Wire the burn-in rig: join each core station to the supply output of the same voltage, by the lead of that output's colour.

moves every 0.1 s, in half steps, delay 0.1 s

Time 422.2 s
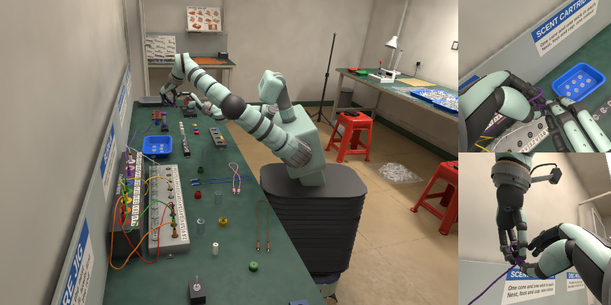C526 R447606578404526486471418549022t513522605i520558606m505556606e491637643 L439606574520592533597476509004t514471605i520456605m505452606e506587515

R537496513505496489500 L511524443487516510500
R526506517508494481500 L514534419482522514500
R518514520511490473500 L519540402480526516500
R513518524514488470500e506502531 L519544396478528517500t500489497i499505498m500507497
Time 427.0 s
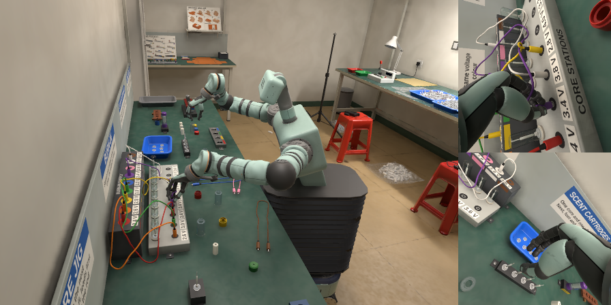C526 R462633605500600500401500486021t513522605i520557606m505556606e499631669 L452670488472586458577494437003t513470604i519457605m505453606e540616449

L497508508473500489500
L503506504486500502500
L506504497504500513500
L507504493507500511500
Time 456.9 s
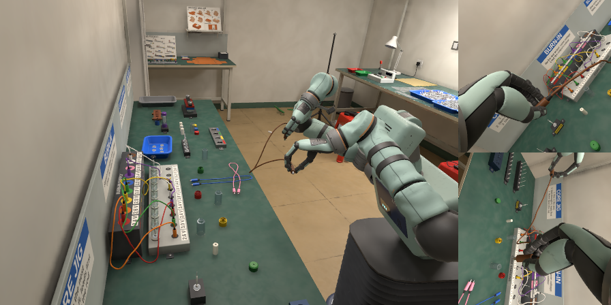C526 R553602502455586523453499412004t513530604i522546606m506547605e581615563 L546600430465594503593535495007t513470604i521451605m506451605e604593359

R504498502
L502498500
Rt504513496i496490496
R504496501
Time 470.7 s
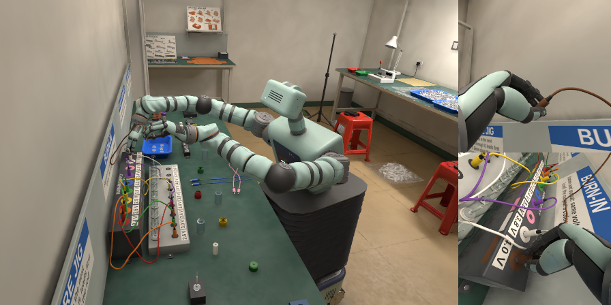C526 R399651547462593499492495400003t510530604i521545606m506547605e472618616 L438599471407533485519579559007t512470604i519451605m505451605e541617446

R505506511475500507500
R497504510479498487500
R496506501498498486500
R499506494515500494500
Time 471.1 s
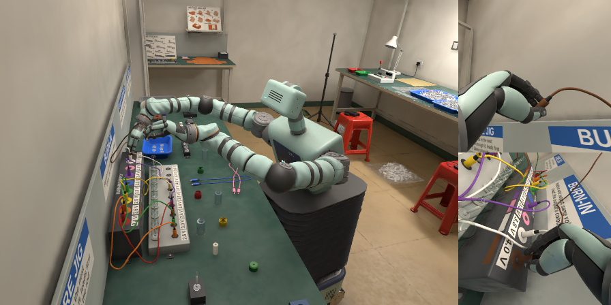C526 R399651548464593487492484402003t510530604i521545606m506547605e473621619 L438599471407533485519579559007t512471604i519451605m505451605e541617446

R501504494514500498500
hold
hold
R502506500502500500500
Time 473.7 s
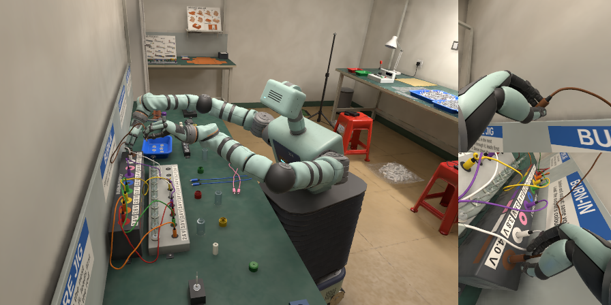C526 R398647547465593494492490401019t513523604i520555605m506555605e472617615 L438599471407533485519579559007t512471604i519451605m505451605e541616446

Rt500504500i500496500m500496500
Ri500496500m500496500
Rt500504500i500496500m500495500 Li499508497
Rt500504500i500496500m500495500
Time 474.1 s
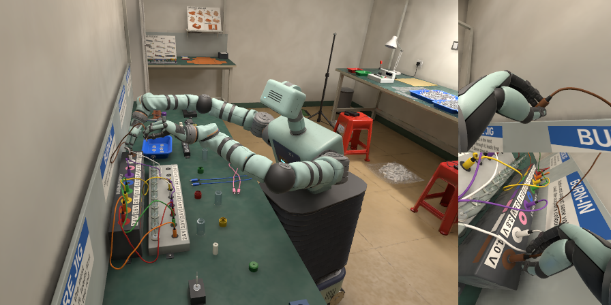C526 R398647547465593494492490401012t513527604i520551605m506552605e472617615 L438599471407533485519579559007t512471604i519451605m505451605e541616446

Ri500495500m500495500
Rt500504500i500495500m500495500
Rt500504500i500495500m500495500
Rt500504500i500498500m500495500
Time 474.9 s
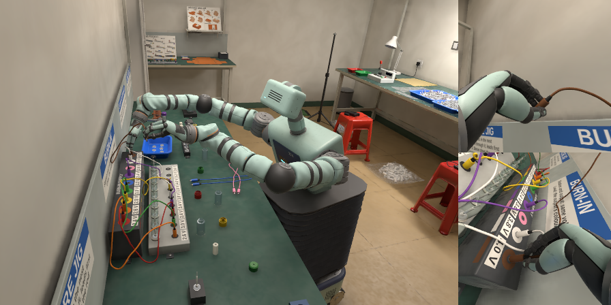C526 R398647547465593494492490401000t513530605i520546606m506540606e472617615 L438599471407533485519579559007t512471604i519451605m505451605e541616446

Rt501513496i499492497m499497497
hold
R502502500
R502504500
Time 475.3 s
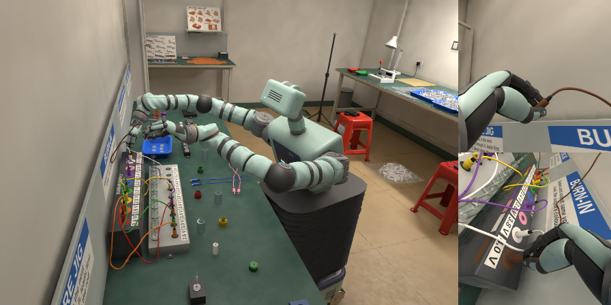C526 R398647547465593493492490401000t512533604i521545606m505539604e472617615 L438599471407533485519579559007t512471604i519451605m505451605e541616446

R502504500
R502504500
hold
hold
R502508502
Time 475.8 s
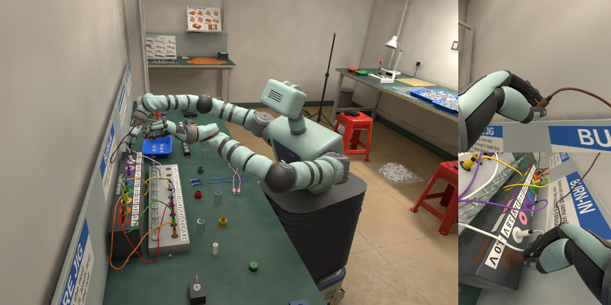C526 R398647547465593493492490401000t512533604i521545605m505539604e472617615 L438599471407533485519579559007t512471604i519451605m505451605e541617446

R503512504
R501516504
R497520506
R491524505
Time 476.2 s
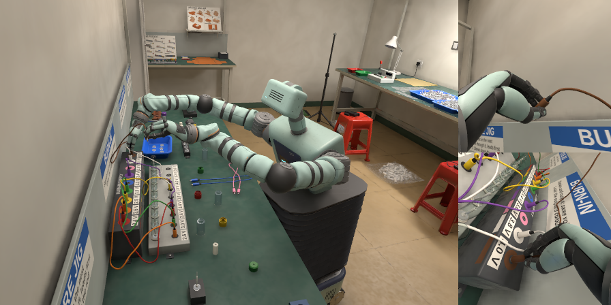C526 R399648547465593493492490401000t511533604i521544605m505539604e472618616 L439598471407533485518579559007t512471604i519451605m505451605e541617446

R490522503
R494522501t502509497i498495498m500498499
R498524500t502507498i498496499m500499500 Lt501484494i500508497
R499524504
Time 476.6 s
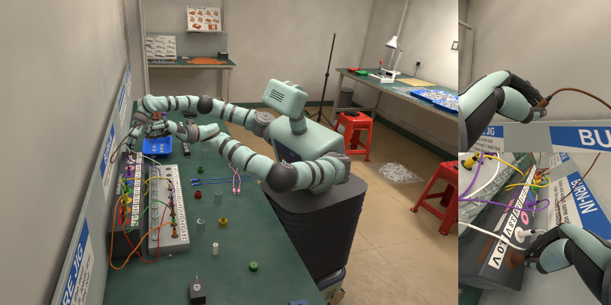C526 R399649547465593492492489401000t510532604i520544605m505540604e472619615 L439598471407533485518579559007t512471604i519451605m505451605e541617446

R501526510
R496526512
R490528513
R489524509t504508498i498492497m500498499
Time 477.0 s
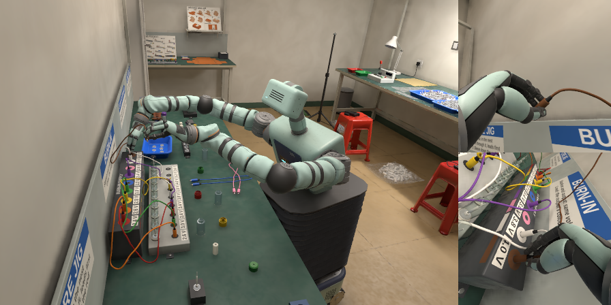C526 R399649548465593492492489401000t509535603i521548607m505540604e472619616 L439599471407533485518579559007t511471604i520452605m505451605e541617446

R490522503t504508498i497490497
R492522501t504509497m500497498
R496520501t504507498i497490497m500497499
R498514502t503505499i497491497m500498499
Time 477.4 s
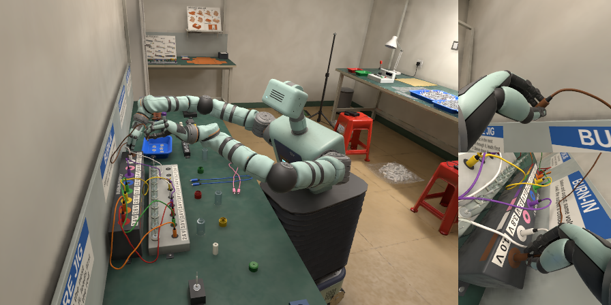C526 R399649548465593493492489401000t510535603i522549607m505541604e472619616 L439598471407533485518579559007t511471604i520452605m505451605e541617446

R498504500
R500496500t503507498i497490497m500497499
R502490500
R504486501t504510497i497490497m500495498
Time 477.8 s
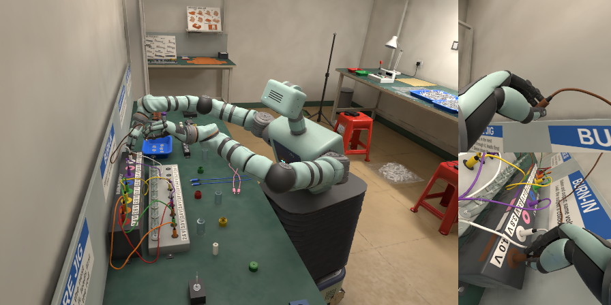C526 R398649548465594494492490401000t510534604i522548607m505541605e472619616 L438599471407533485519579559007t511471604i520452605m505451605e541617446

R506482499
hold
R506490501
Ri498492497
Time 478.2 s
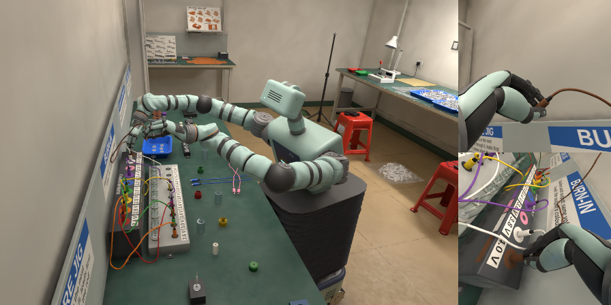C526 R399647548465594494492490401000t513534604i521546606m505540605e473618616 L438598471407533485519579559007t511471604i520452605m505451605e541616446

Rt501506498i498493498m500498499
Rt500505498i498494498m500499499
Rt500500499i499499499m500504500 Lt503484494i498508497m500508496
Rt500492500i500508500m501512501
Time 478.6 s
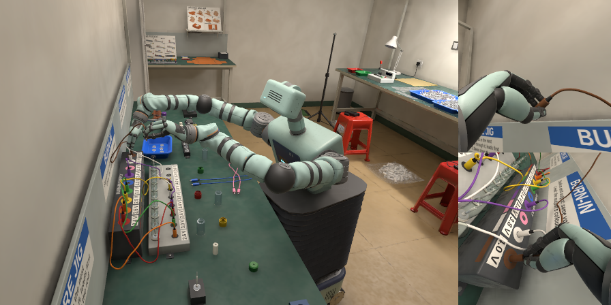C526 R399647548465593494492490401000t513533604i521545606m505540604e473618616 L438598471407533485519579559007t511471604i520451605m505451605e541616446

Rt500488500i500512500m500518501
Rt500488500i500514499m500517500
Ri499509499m500509500
hold
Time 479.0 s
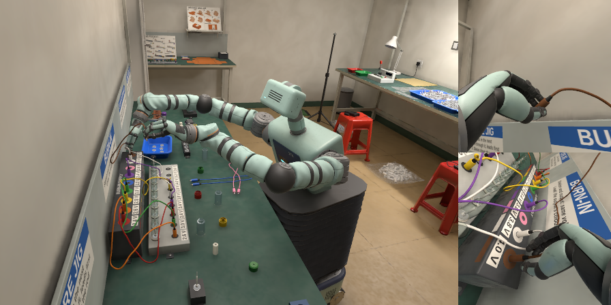C526 R399647548465593493492490401024t513521604i520558606m506558605e473618616 L438598471407533485519579559007t512471604i520451605m505451605e541616446

hold
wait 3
R504494499
R506488499
R510476501
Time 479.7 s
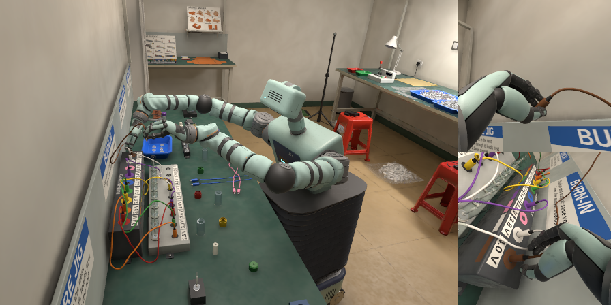C526 R399646547465593494492490401026t513520604i520559606m506559605e473617616 L438599471407533485519579559007t512471604i520451605m505451605e541616446

R516460502
R520442503e503474492
R524426501500502498500e504466488
R531418492499508494500e506468485
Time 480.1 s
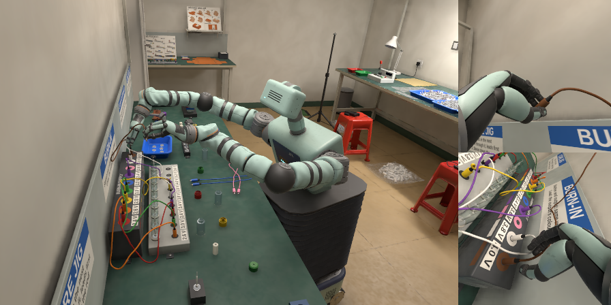C526 R401637548465594494492490401026t513520604i520559606m506559605e474611616 L438599471407533485519579559007t512471604i520451605m505451605e541616446

R538422483497516490500t500498500i500502500m499502500e506464483
R546436470494528481500
R556450459491538473500
R560458453490542468500 L508498503
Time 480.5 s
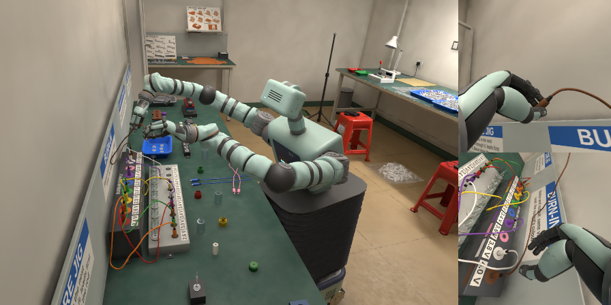C526 R410622543475597495475489404029t513519604i520561606m505560605e477603615 L438599471407533485519579559007t512471604i520451605m505451605e541616446

R563462452490544468500 L513500510
R563464452490544468500 L523504523
R562462454488544468500 L533508539
R562462454490544468500 L540510547500498500500e491512507
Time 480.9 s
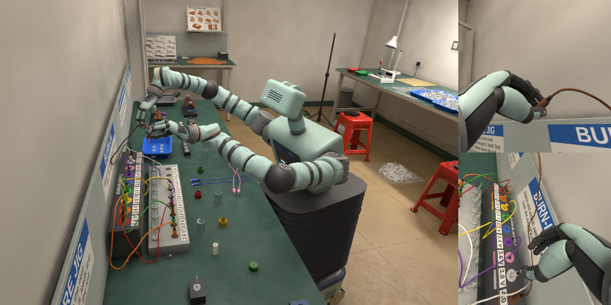C526 R424614533497600493442492419030t513518604i520561606m505561605e480596611 L441600475407533485519579559007t512471604i520451605m505451605e541618446

R562464454490544466500e517460464 L542512550e489512509
R563464452490546466500 L544514552e486518512
R562464454490546468500 L544514552e486522512
R564464454490544468500e513474463 L546510552e484524516
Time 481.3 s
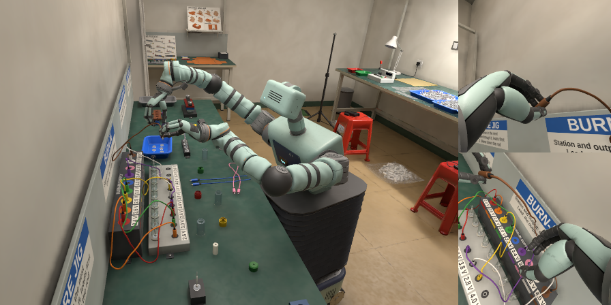C526 R438607522518597483418505443030t513518604i520561606m505561605e484586605 L450603486407533484518579559007t512471604i520451605m505451605e538622448

R564466454488544468500e505488460 L544514554e481528520
R560466457490542470500e503494460 L542512552e481528524
R553470460491538473500e501496460 L538512547e479538525
R542476469493530477500e500498468 L530506536e483540524
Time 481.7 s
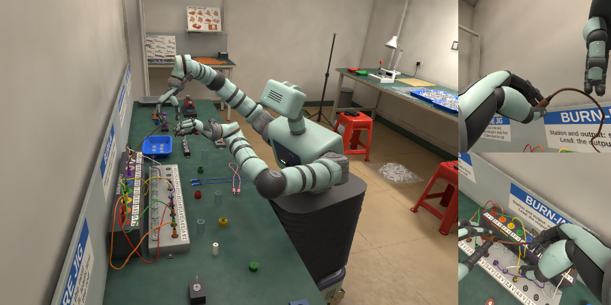C526 R452600512531589468407522471030t513518604i520561606m505561605e486583597 L459606498407533484518579559007t512471604i520451605m505451605e534628453

R531484480496520485500i501499500e497504475 L519504523e488532517
R517490492497510494500 L511500511
hold
hold
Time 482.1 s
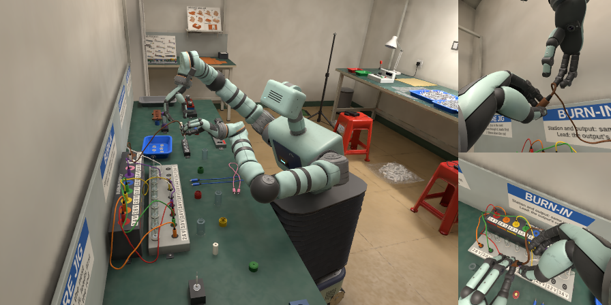C526 R457597508535585460406530483030t513518604i520561606m505561605e486583595 L463608502407533484518579559007t513471605i520451605m505452605e532633456

Lt500483494m500506498
hold
Ri500499499
R502498498 L502498500
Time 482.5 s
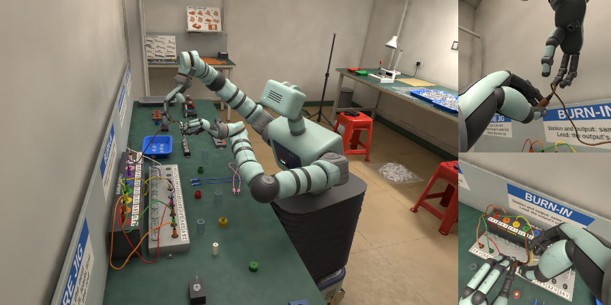C526 R457597508535585460406530483030t513518604i520560606m505561605e486583595 L463608502407533484518579559007t512471604i520451605m505451605e532633456

hold
R502498500i500501500 L502498502
hold
hold
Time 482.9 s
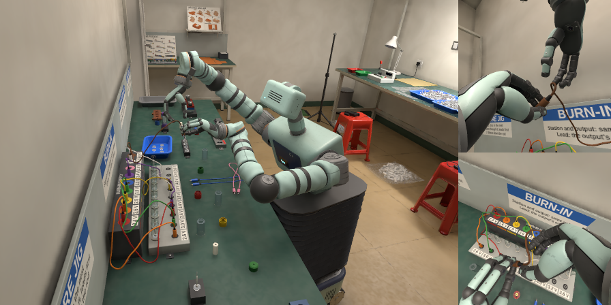C526 R456597508535585460406530483030t513518604i520560605m505561605e486583595 L462608502407533484518579559007t512471604i520451605m506451605e532633456

Ri500500501
hold
hold
R506502497
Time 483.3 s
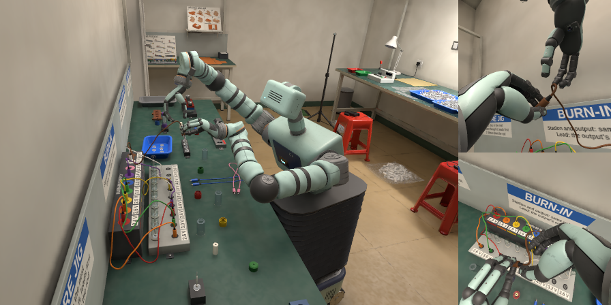C526 R456597508535585460406530483030t513518604i520561606m505561605e486583595 L462608502407533484518579559007t512471604i520451605m506451605e532633456

R509510493502500500500
R511522489504500501500m501500500
R514528488504500502500 Lm499508496
R514528488m501499500
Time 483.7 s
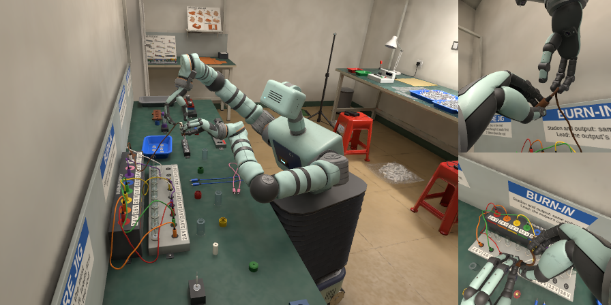C526 R458601506534586462406530483030t513518604i520560606m505561605e485584595 L462608502407533484518579559007t511471604i520452605m506451606e532633456

R513522490502500500500m500499500
R509514493
R507508495
hold
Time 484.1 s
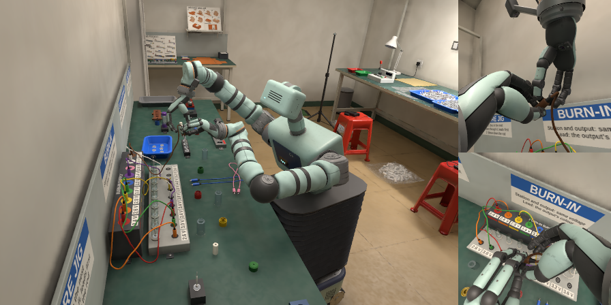C526 R460606504534587463406530484030t513518604i520560606m506561605e485585594 L462608502407533484518579559007t511471604i520452605m505451606e532633456

Lt504483494i499507497
Rt500502501i500496500m500497500
Rt500504501i500494500m500495500
Rt500505500i500493500m500495500
